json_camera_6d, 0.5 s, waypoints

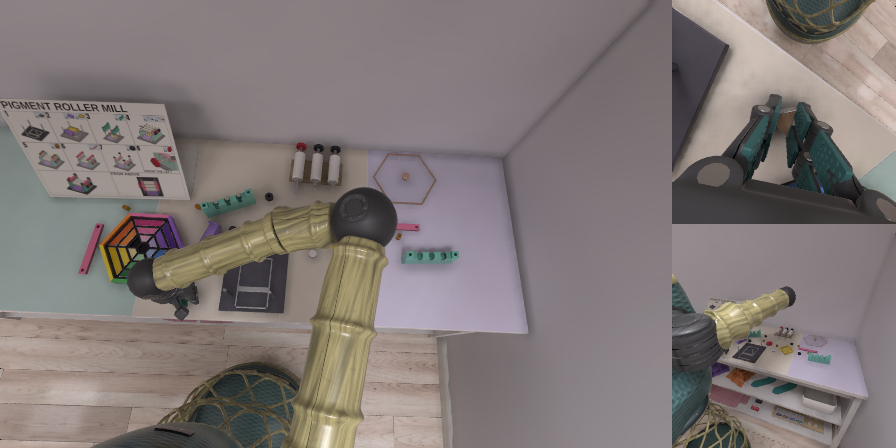R -409 199 947, -5 36 93, -96 23 -14, 18. Base. Camera 1000, 5 -35 -93
{"arm": {"position": [-0.409, 0.199, 0.947], "rotation": [0.260, 0.906, -0.334, -0.964, 0.225, -0.139], "gripper": 0.018}, "base": [0.000, 0.000, 0.000]}

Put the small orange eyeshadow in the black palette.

{"arm": {"position": [-0.417, 0.179, 0.922], "rotation": [0.180, 0.921, -0.345, -0.982, 0.149, -0.113], "gripper": 0.008}, "base": [0.000, 0.000, 0.000]}
